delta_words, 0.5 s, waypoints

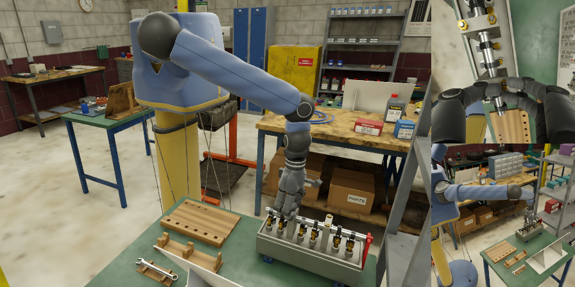R 236 586 743, 1 100 1, -67 1 -75, 4, tips 0 -15 159, 15 15 160, -15 8 160. Camera 763, -1 41 91, 100 2 0

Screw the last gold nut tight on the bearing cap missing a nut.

R right 4 down 1 away 2 cw 32 close 4t500509495i500492497m500496497
